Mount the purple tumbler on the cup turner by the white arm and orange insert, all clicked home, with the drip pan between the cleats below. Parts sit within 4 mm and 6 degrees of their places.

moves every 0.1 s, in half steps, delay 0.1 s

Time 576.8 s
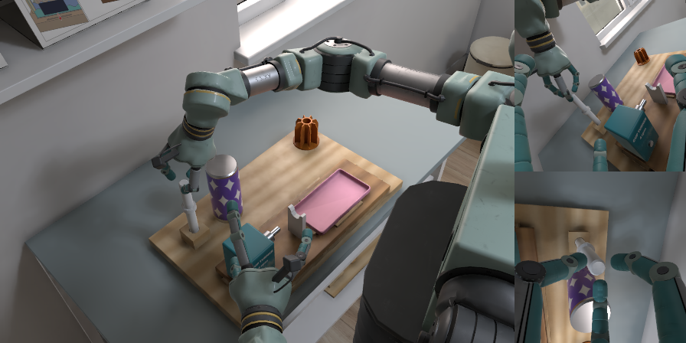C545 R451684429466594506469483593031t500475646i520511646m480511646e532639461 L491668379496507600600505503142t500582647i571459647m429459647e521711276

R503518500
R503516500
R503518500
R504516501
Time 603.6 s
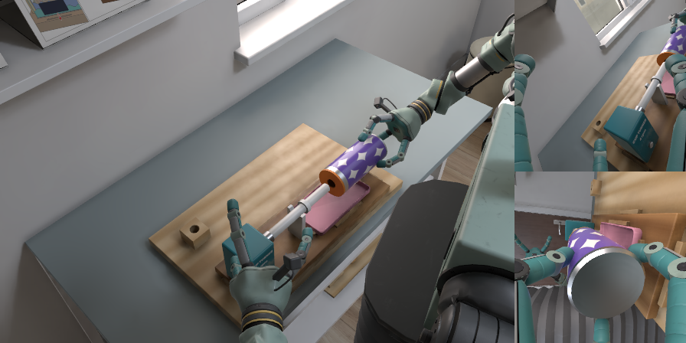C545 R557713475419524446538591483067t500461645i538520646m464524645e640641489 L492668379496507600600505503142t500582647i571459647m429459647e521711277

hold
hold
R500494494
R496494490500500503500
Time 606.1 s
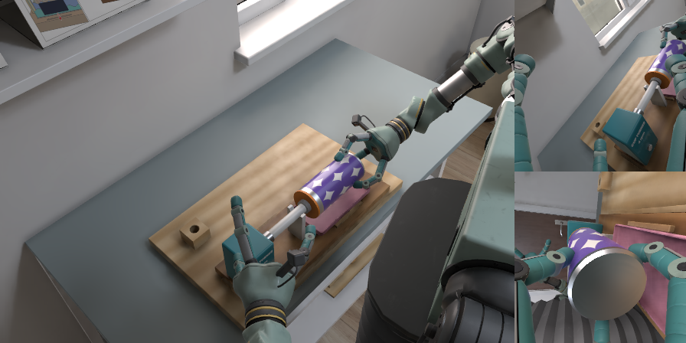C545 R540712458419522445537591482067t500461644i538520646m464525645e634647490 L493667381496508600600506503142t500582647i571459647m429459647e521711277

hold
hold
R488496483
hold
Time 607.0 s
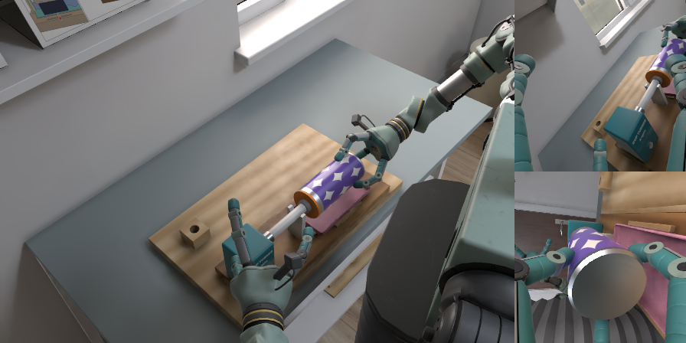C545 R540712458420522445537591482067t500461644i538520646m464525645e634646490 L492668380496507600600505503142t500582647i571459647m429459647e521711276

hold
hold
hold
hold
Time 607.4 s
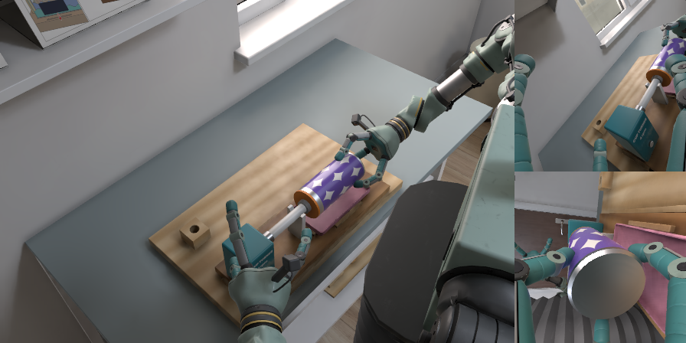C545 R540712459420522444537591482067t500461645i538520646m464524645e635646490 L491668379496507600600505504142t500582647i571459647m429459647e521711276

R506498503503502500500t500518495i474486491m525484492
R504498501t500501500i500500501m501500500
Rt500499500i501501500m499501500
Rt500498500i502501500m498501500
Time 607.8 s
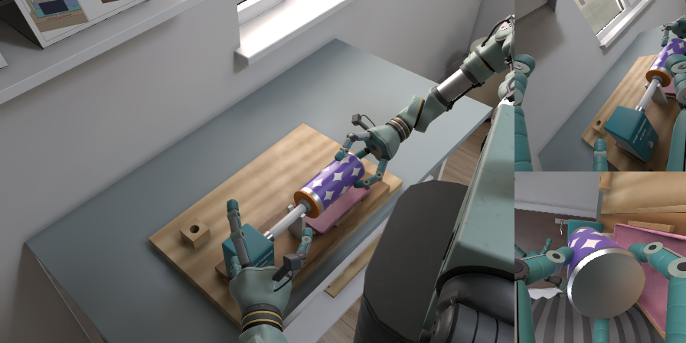C545 R541712459420522445537591483069t500460645i538520646m463525646e635646490 L492668379496507600600505503142t500582647i571459647m429459647e521711277

R510496504t500497500i502501500m498501500
R517496514t500491500i505503499m494503500
R534496531t500487501i509507500m490504501
R550492546t500489501m492502501
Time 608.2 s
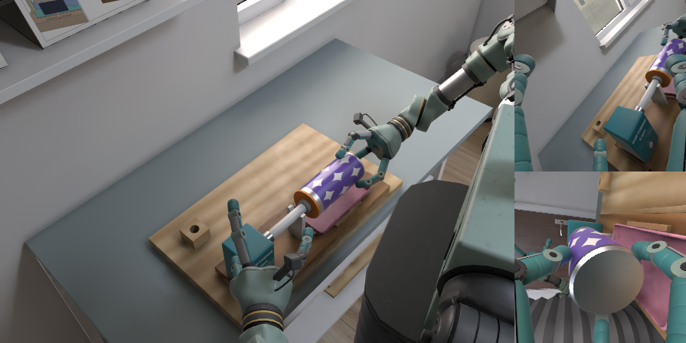C545 R542712460419522445537591483077t500456645i542522647m460527646e636646490 L492668379496507600600505503142t500582647i571459647m429459647e521711277

R565480560t500493501i504504500
R569464564m498499500
R568442562
R560428556
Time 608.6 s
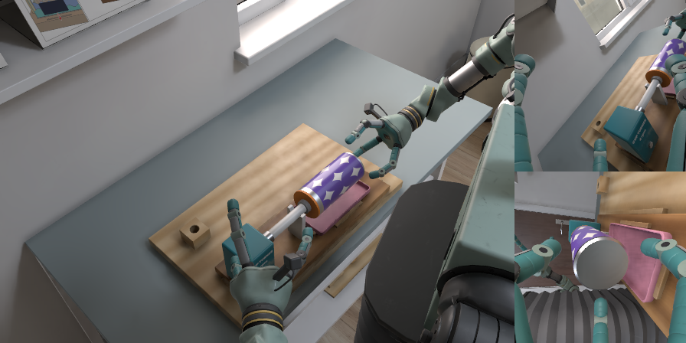C545 R550710468419523446537591483095t500445646i549528647m452528647e640641489 L492668379496507600600505503142t500582647i571459647m429459647e521711277

R546432544
R533446529
R519468515
hold
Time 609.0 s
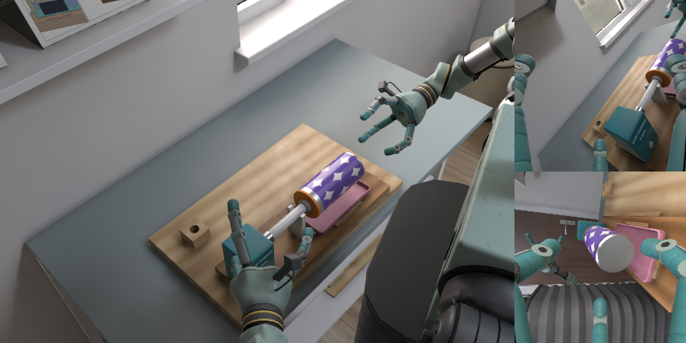C545 R558700477419523446537591483096t500444646i549528646m452528647e645632486 L492668379496507600600505503142t500582647i571459647m429459647e521711277

hold
hold
hold
hold
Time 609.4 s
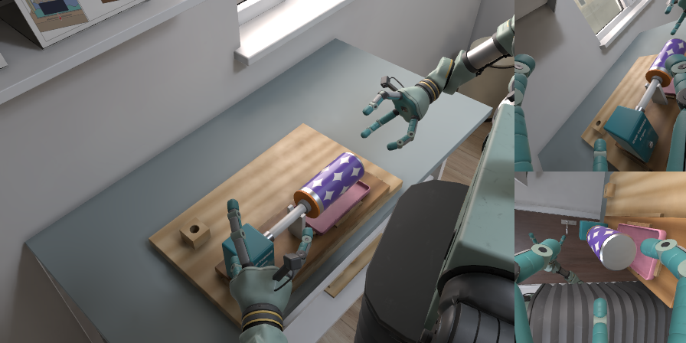C545 R559698478419523445537591483096t500444646i549528646m452528647e646631486 L492668379496507600600505503142t500582647i571459647m429459647e521711277

hold
hold
hold
hold
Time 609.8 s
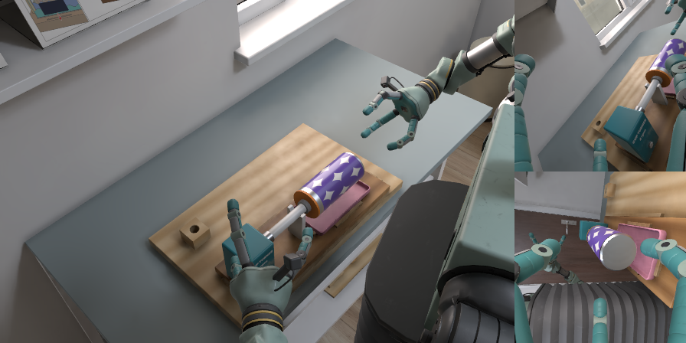C545 R559698478419523445537591483096t500444646i549528646m452528647e646631486 L492668379496507600600505503142t500582647i571459647m429459647e521711277

hold
hold
hold
hold
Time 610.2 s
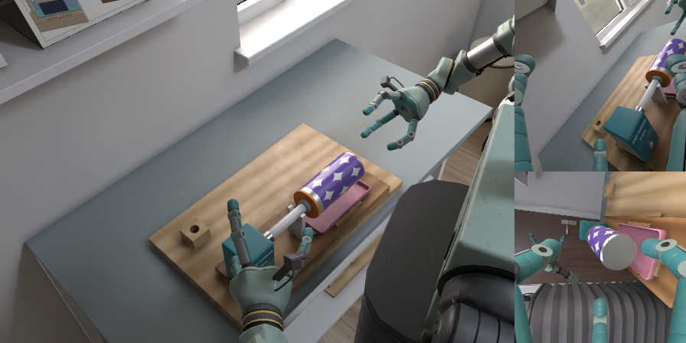C545 R559698478419523445537591483096t500444646i549528646m452528647e646631486 L492668379496507600600505503142t500582647i571459647m429459647e521711277

done
